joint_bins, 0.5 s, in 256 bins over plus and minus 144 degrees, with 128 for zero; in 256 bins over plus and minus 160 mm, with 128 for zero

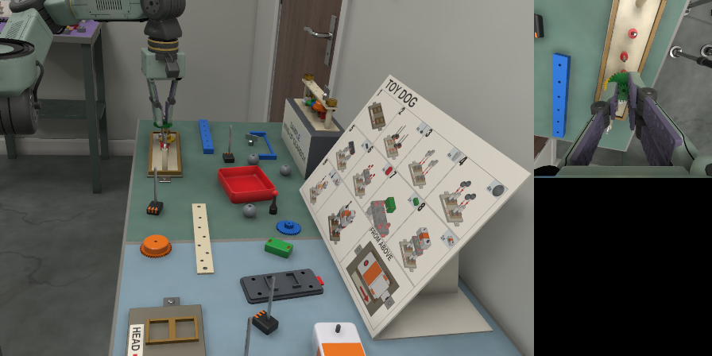R joints -80 104 64 130 63 100 35, 541 65 96, 0 1 -100, -100 0 0, 11. Torso joints 544. Base. Camera 276 -950 497, 42 78 -46, 90 -43 10

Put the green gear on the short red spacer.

128 128 129 128 128 128 128 0 128 128 128 128
